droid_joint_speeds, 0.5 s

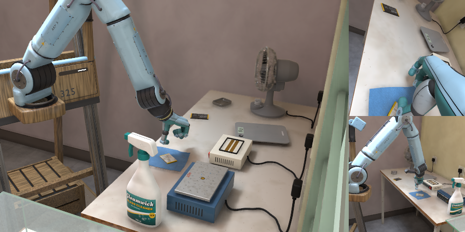R joints -23 35 9 123 -95 -27 39, 619 287 41, 0 1 -100, -3 100 1, 33, tips 15 14 109, 16 80 110, 6 44 73, -10 41 63, -22 40 56. Torso joints 510. Camera 1583 -497 692, -71 58 -40, 62 78 3

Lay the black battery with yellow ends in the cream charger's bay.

[-0.41, 0.10, 0.04, -0.25, -0.36, -0.01, 0.36, 0.66, 0.000, 0.000, 0.000, 0.000, 0.000, 0.000, 0.000, 0.000, 0.000, 0.000, -0.002, 0.004, -0.001, 0.000, 0.003, 0.000]
